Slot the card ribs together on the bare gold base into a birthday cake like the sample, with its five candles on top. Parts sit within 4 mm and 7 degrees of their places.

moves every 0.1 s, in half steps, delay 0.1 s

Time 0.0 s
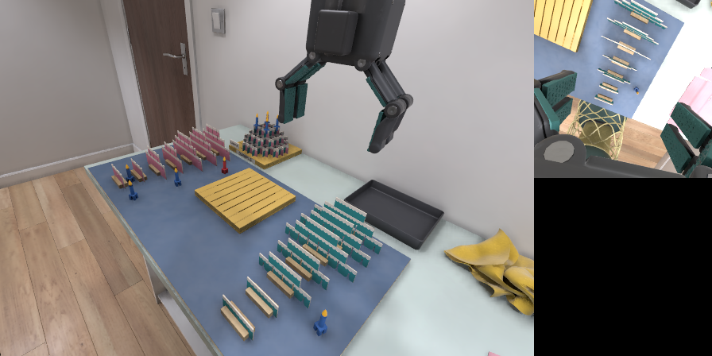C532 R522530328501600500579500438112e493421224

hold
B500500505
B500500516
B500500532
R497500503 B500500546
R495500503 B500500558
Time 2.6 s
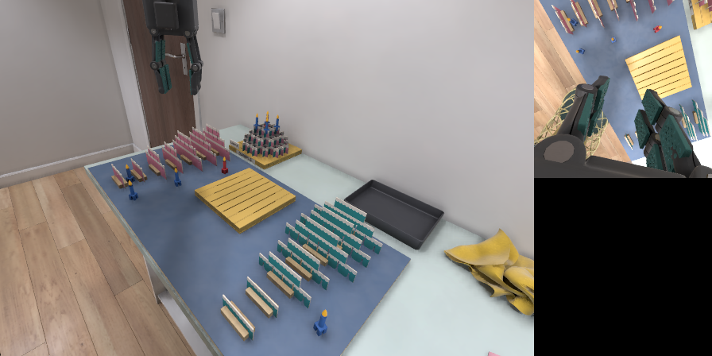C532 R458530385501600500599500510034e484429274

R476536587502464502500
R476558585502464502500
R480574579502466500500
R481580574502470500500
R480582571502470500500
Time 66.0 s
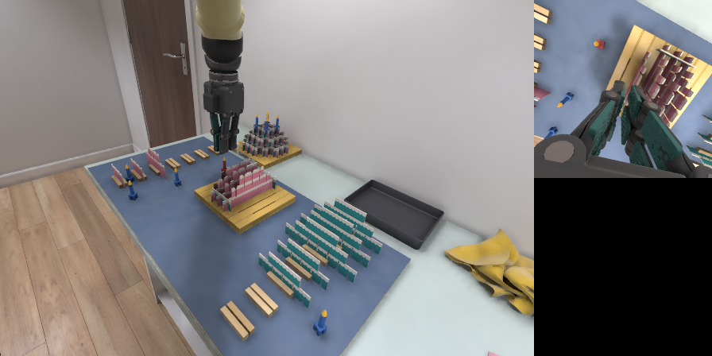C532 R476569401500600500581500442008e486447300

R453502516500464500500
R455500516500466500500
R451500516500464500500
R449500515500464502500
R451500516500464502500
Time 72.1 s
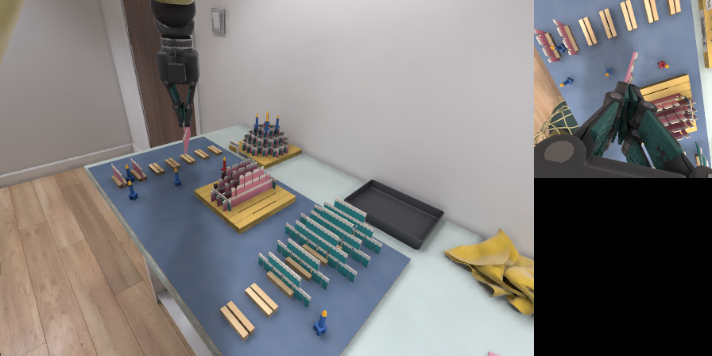C532 R455556402499600502599500511001e490447298

R563498467500536498500
R560498469500538498500
R562500469500538498500
R562500469500536500500
R563498467500536500500e511482472
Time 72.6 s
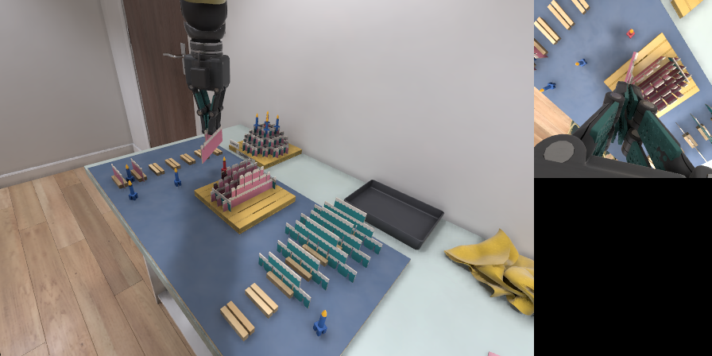C532 R472556394500600503597500475001e492440289

R563498467500536498500e506484473
R563500467498538498500e502484474
R562500469498538498500
R560500471500536498500
R553506473500530498500
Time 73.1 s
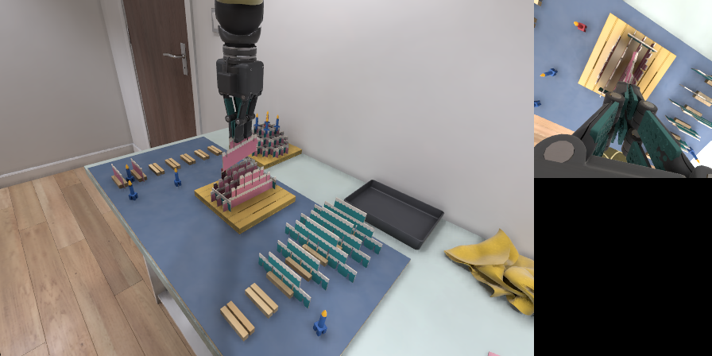C532 R490556385502600503582500443001e494435282

R540518478500524498500
R523542489500514498500
R510566494500506500500
R503582497
R502582498
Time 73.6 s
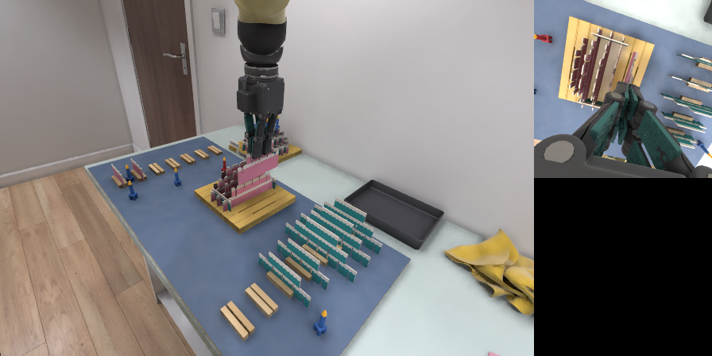C532 R499565380503600503570500428001e494436283

R500562498e505524532
R498538500e504514519
R498516500e502506511
Re499502504
hold
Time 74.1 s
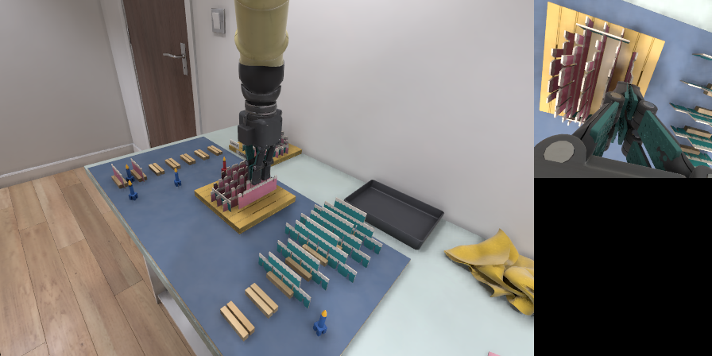C532 R500579380503600503570500428001e495441290

hold
R500506500
R500512498
R500512498
R498508498
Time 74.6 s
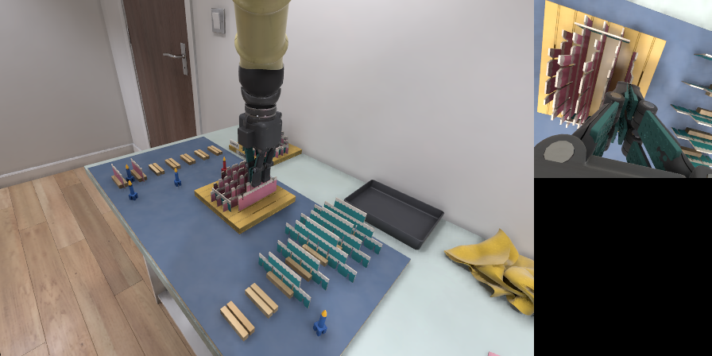C532 R500581380502600503570500428001e495442291

R498506498
R498504498
R500508500498500502500
R502510502495500503500
R502514502495500503500
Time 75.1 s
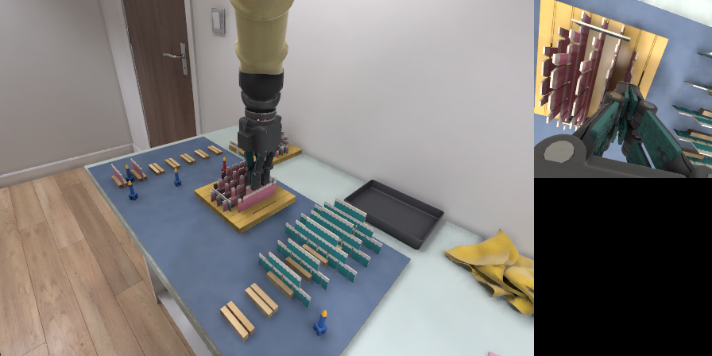C532 R500583380502600502570500428001e495442292

R502512502497500503500
R500508500
R500506500
hold
hold
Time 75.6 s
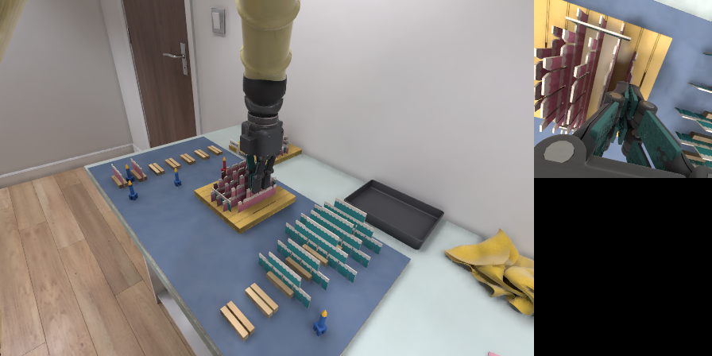C532 R500585380500600500570500428001e498445294

R500502500500500500514
R500502500500500500503
hold
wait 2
R500498500
hold
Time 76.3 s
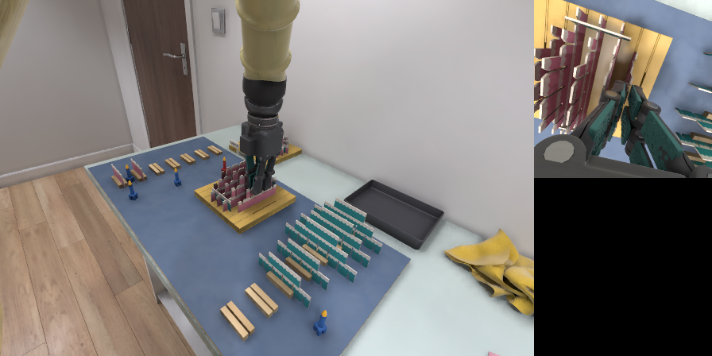C532 R500586380500600500570500428008e498445294

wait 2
R500486500
R498470500
R499450496500496500500e507480471
R498436489500490500500e511474460
R500442484500482500500e516474456
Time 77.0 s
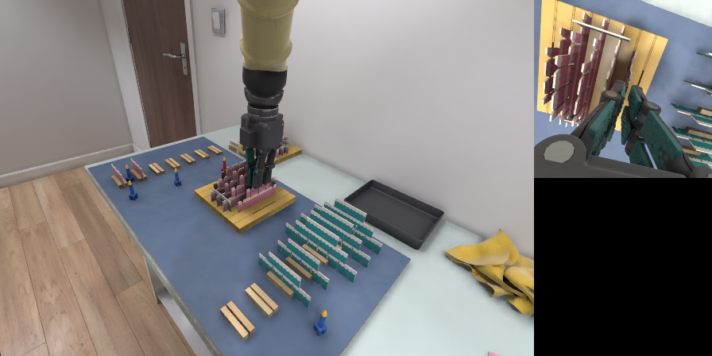C532 R500580380500600500571500429008e498442291

R498458475500472500514
R498480471500466500500
R499494469500466500500
R497500469498466500500
R497500469498464500500
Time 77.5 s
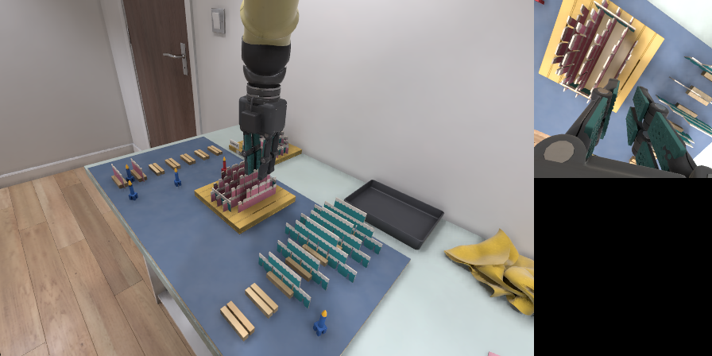C532 R500570373500600501586500450022e504437280

R499498467500464502500
R499500467500464502500
R499500467500464500500
R497500469500464500500
R497498469500464500500
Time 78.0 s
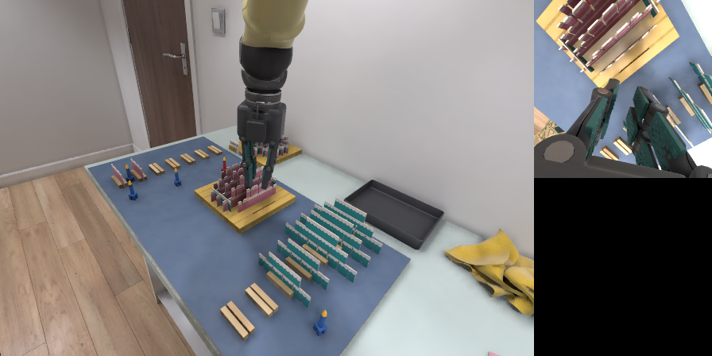C532 R500570363500600500599500486022e514435272

R499498467500464500500e538502476
R499500467498466500500
R499500469498466500500
R497500469500464502500
R497498467500464502500
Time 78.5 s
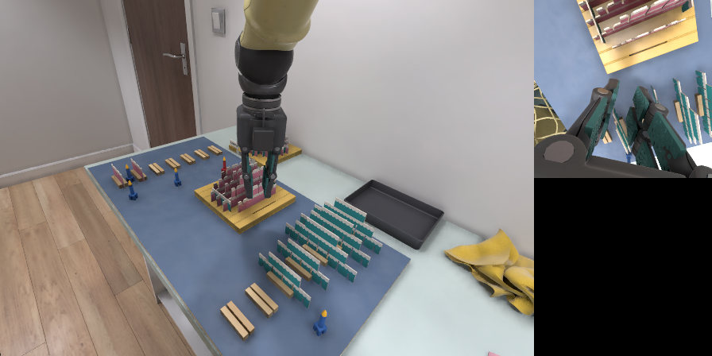C532 R499570355500600500599500517022e522435266

R499500467500464500500
R497506469500464500500
R495524468500464500500
R499544467500466500500e532520505
R499564469500466500500e530526519
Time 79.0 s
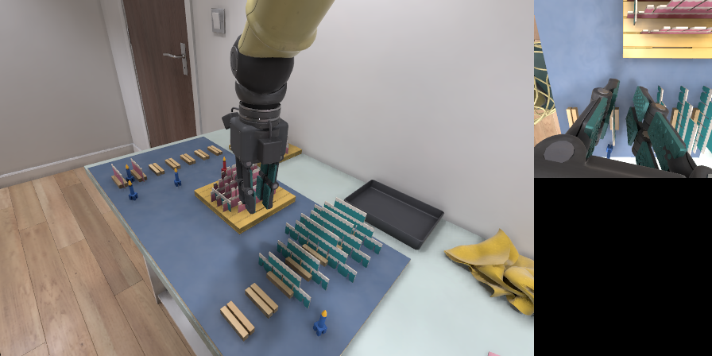C532 R499572346500600500587500550022e531437261

R498572473500470500500
R499558479500478500500
R499534485500486500500
R498514491500494500500
R498504498500498500500
